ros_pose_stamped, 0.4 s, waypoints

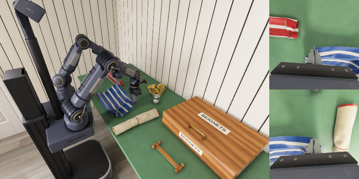R 508 -146 93, 0 1 -100, 0 -100 -1, 3. L 506 161 94, 0 0 -100, 0 -100 0, 3. Base. Camera 22 -934 794, 44 71 -55, 85 -53 -1
right_pose: {position: {x: 0.5076, y: -0.1456, z: 0.0935}, orientation: {x: -1.000, y: -0.002, z: 0.001, w: 0.003}}
right_gripper: {position: 0.0026}
left_pose: {position: {x: 0.5062, y: 0.1606, z: 0.0938}, orientation: {x: -1.000, y: -0.002, z: 0.002, w: 0.002}}
left_gripper: {position: 0.0027}
base: {forward: 0.0000, left: 0.0000, turn_left: 0.000}

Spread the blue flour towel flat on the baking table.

right_pose: {position: {x: 0.5378, y: -0.1455, z: 0.0646}, orientation: {x: -1.000, y: -0.002, z: 0.000, w: 0.003}}
right_gripper: {position: 0.0033}
left_pose: {position: {x: 0.5361, y: 0.1608, z: 0.0641}, orientation: {x: -1.000, y: -0.001, z: 0.001, w: 0.002}}
left_gripper: {position: 0.0033}
base: {forward: 0.0001, left: 0.0002, turn_left: 0.000}
